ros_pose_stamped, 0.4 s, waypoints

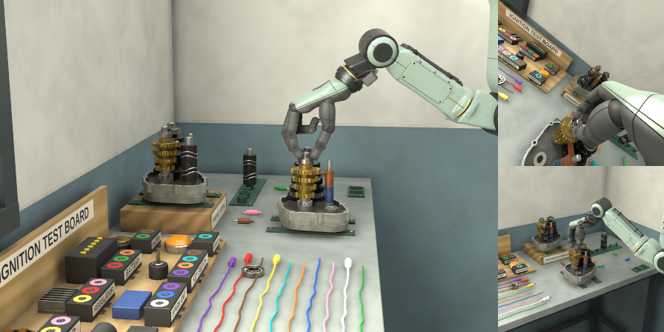R 496 116 176, 9 0 -100, 100 -2 9, 13, tips 20 41 149, 30 73 149, 9 73 149, -13 48 79. Base. Camera 430 1606 457, 12 -97 -21, -99 -13 0
pose: {position: {x: 0.4956, y: 0.1155, z: 0.1759}, orientation: {x: 0.714, y: 0.699, z: 0.031, w: 0.031}}
gripper: {position: 0.0130}
thumb: {thumb_x: 0.0196, thumb_y: 0.0406, thumb_z: 0.1486}
index: {index_x: 0.0302, index_y: 0.0726, index_z: 0.1494}
middle: {middle_x: 0.0087, middle_y: 0.0728, middle_z: 0.1489}
ring: {ring_x: -0.0134, ring_y: 0.0484, ring_z: 0.0795}
base: {forward: 0.0000, left: 0.0000, turn_left: 0.000}

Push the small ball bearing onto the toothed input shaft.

pose: {position: {x: 0.4921, y: 0.1147, z: 0.1569}, orientation: {x: 0.714, y: 0.699, z: 0.023, w: 0.024}}
gripper: {position: 0.0000}
thumb: {thumb_x: 0.0227, thumb_y: 0.0662, thumb_z: 0.1391}
index: {index_x: 0.0286, index_y: 0.0598, index_z: 0.1455}
middle: {middle_x: 0.0070, middle_y: 0.0614, middle_z: 0.1444}
ring: {ring_x: -0.0134, ring_y: 0.0484, ring_z: 0.0736}
base: {forward: -0.0001, left: 0.0000, turn_left: 0.000}
